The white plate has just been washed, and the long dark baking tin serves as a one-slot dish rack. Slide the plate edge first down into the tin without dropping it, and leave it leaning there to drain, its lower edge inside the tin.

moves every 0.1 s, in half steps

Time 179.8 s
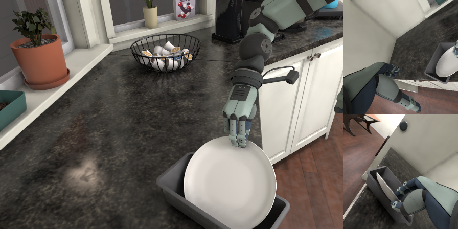C533 R525593366500598481447484417010t513524603i519547604m505547604r492535548e586509393 L552545328500600500585500553080t513510603i518411604m503411605r489410602e636510325

R514470511500500500500t500489501i501515501m500515501r500499505
R520456519t500489501i500513501m500513501r500499504
R530440528t500488500i500513500m500512500r500499503e541484499
R542432532t500490500i500511500m500511500r500500502e549486491
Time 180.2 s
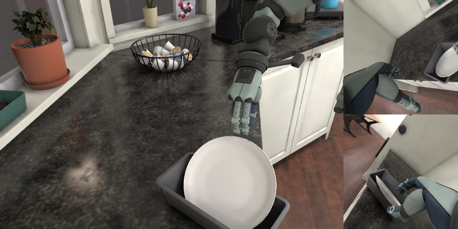C533 R529584371500598481447484417045t513509605i520567605m505567605r492534554e593506395 L552545329500600500585500553080t513510603i518411604m503411605r489410602e636510325

R547434529t500494500e555484503
R543442527t500498500e552484514
R534458520t500501500e538490513
R522472513e521496505
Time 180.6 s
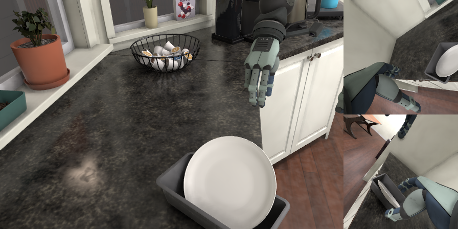C533 R538572376500598481447484417058t513504605i520574605m505574605r492534555e604502396 L553545328500600500585500553080t513510603i518411604m503411605r489410602e636510325

R511486507
hold
hold
hold
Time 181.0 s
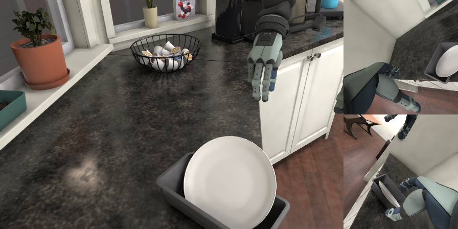C533 R539570377500598481447484417057t513504605i520574605m505574605r492534555e606502397 L552545328500600500585500553080t513510603i518411604m503411605r489410602e636510325

hold
hold
hold
hold
